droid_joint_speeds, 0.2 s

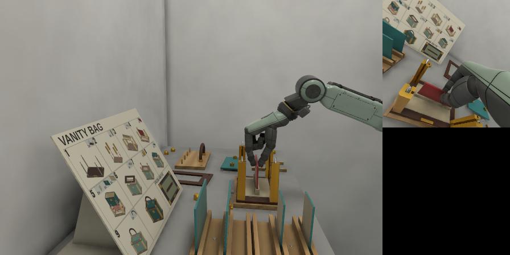R joints -6 15 97 -9 -71 14, 688 51 106, 7 0 -100, 99 -14 7, 0, tips 19 46 149, 22 67 150, 8 54 76, -13 52 67. Torso joints 728. Base. Camera 724 942 373, 18 -97 -18, -98 -19 -1

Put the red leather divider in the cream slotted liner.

[0.00, 0.00, 0.00, 0.00, 0.00, 0.00, 1.00, 0.001, -0.020, 0.001, -0.003, 0.017, 0.001, 0.000, 0.000, 0.000, 0.000, 0.000, 0.000, 0.000, 0.000, 0.000, 0.00]
